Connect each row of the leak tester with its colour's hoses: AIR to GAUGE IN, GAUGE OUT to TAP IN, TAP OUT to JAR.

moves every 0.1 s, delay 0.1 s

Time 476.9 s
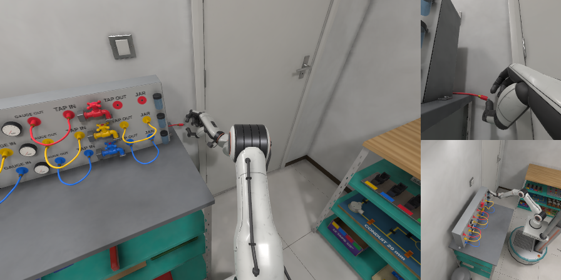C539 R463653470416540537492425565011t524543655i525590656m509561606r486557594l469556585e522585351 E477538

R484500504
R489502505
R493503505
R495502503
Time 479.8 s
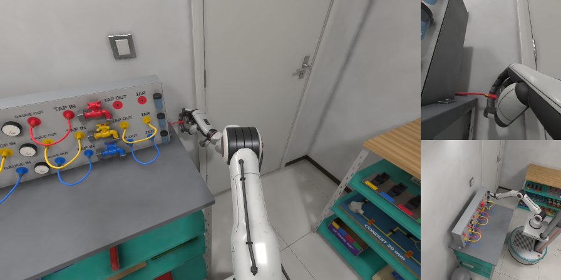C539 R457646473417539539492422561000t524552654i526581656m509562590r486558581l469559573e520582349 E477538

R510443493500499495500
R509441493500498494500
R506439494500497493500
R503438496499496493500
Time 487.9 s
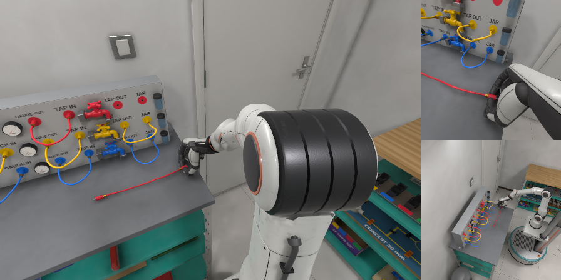C539 R470650388463591481455500589000t525552654i526581656m509564589r485561580l469559573e521536286 E477538

Rt501506498i501494497
Rt500501500i500499500
Rt500499500i500501500
Rt500498500i500501500
Rt500498499i500502499
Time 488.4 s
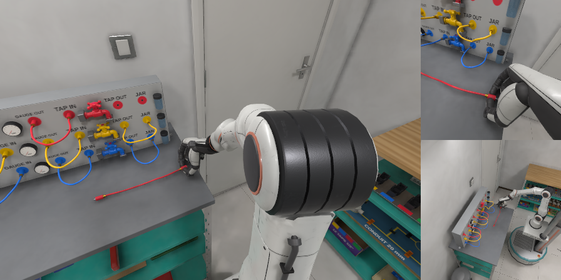C539 R470650388463591481455500589002t524549655i526582657m509564589r485561580l469559573e521536286 E477538

hold
hold
Ri499501500m500498505r500498503l500499502
R500497500t500495501i499506501m500497510r501495505l502496504
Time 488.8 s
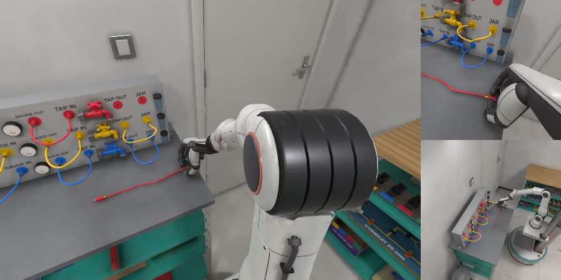C539 R470650388463591481455500589004t524548654i525584656m509564590r485560580l468559573e521536286 E477538

R500491499m500497511r500498508l501499506
R500482499m500500509r500499506l501499504
R500474499m500500503r500499505
R496469496m500500503r500500503l500500502
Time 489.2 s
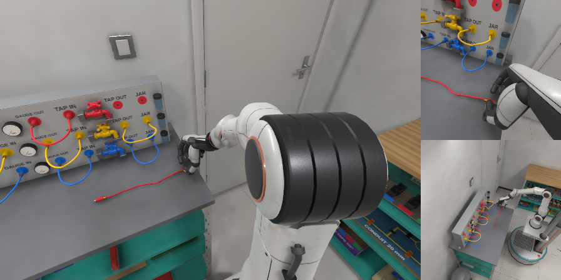C539 R470643388462591481455500590011t524543655i525590657m509561602r486556589l469556579e522536282 E477538

R490467491499501498500m499500503r500500503l500500502
R480475481498503495500r500500503l500500502
R470489469498505493500m500501502r500500503l501500502
R463500460498505493500r500501502l501500502
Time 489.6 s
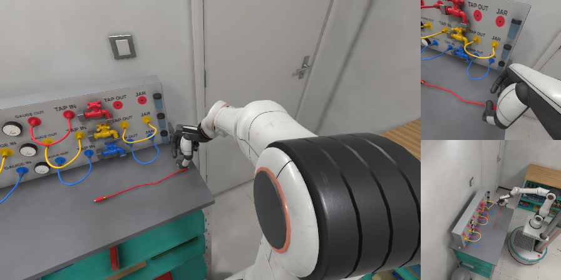C539 R462634380467593481460505591011t524543655i525590657m509561604r486556593l469556582e523535270 E477538

R460504457498504495500l501500502
R458505459
R454505463l500499502
R450504468499497502500
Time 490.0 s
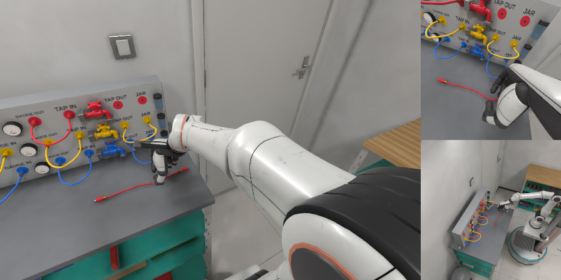C539 R444636362472594481463508593011t524543655i525590657m509562605r486557594l470556584e528536263 E477538

R447503473498494505500
R447504477497492507500
R448507477496491509500
R455508485497491509500
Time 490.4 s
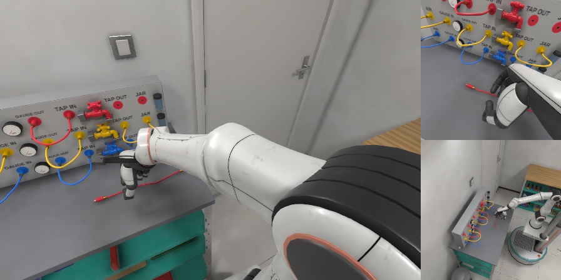C539 R421638351468591475452507588011t524543655i525590657m509562605r486557594l469555585e524535270 E477538

R467505499498492509500
R480501511500494509500
R491499517501496508500
R497501516501498506500
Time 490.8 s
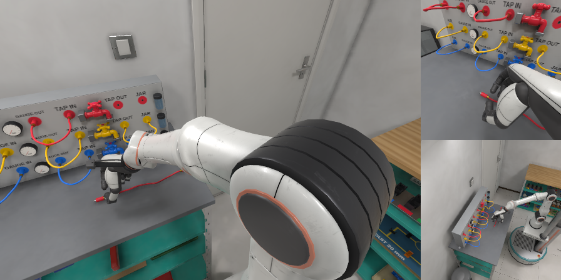C539 R410640352462588471443502582011t524543655i525590657m509562605r486557594l469555585e518535278 E477538

R499504512
R501505506500501502500
R501502502
hold
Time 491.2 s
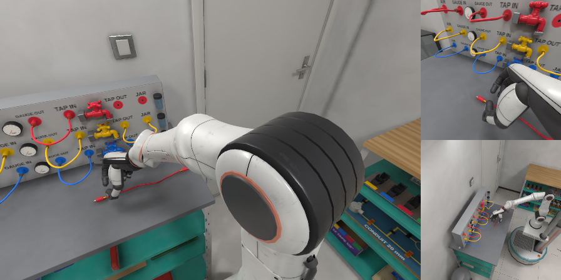C539 R410642355459587471443500582011t524543655i525590657m509562605r486557594l469555585e516536280 E477538

hold
hold
hold
R501500500
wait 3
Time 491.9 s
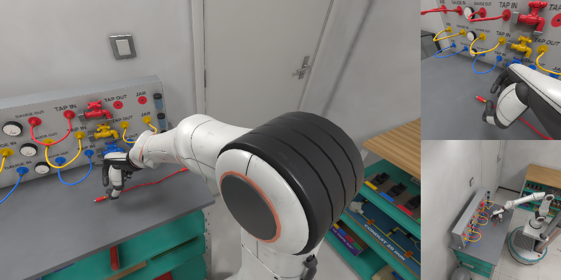C539 R410642356459587471443500582011t524543655i525590657m509562605r486557594l469555585e516536280 E477538

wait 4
R496503497
R491507493500501500500
R487509491500502500500
R488508492501502501500
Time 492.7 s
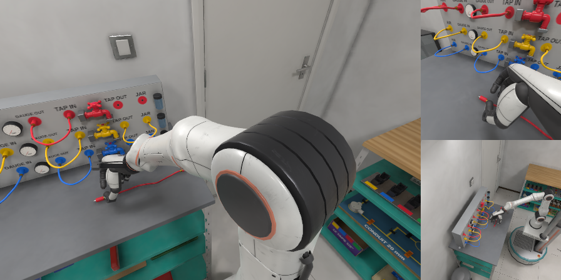C539 R406645353459587472444501583011t524543655i525590657m509562605r486557594l469555585e514536281 E477538

R491509495
R496510497
R499509498
R501507500
